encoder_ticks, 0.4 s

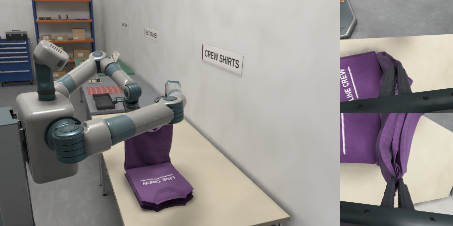R joints 94 -4 -91 59 -81 65 -109, 718 218 1109, 14 42 -90, 14 89 44, 9. L joints 113 35 -112 126 -85 98 -102, 491 253 1110, 6 44 -90, 13 89 44, 8. Torso joints 789. Base. Camera -146 -1222 1750, 49 81 -33, 86 -52 1
3122,2003,1010,2717,1126,2784,812,9,3337,2444,776,3483,1085,3167,890,8,789,0,0,2048

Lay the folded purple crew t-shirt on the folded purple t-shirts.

3112,2065,1005,2800,1114,2761,831,5,3324,2382,773,3475,1095,3156,941,7,790,0,0,2048
